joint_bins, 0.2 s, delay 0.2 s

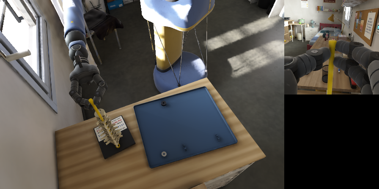R joints 77 140 -88 110 11 3 -173, 332 -1041 417, 90 -44 1, -44 -90 -1, 4, tips 0 -12 176, 15 15 178, -15 13 178. Torso joints 509. Base. Camera 742 -1153 935, -46 37 -81, 74 67 -11

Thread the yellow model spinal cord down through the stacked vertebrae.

123 127 121 128 138 127 128 0 128 128 128 128 128 128 128 128 128 129 128 128 128
